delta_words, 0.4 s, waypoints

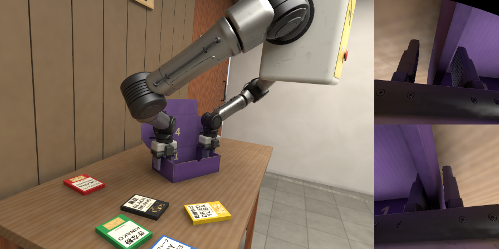R 128 376 1074, 0 100 0, 79 0 61, 20. L -71 377 928, 0 100 0, 80 0 60, 47. Base. Camera 424, 2 21 98, 100 -8 0

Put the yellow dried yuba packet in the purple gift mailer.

R right 3 up 84 away 3 tipaway 1 ccw 4 close 20 L right 11 up 66 near 17 ccw 4 open 47 B500500500
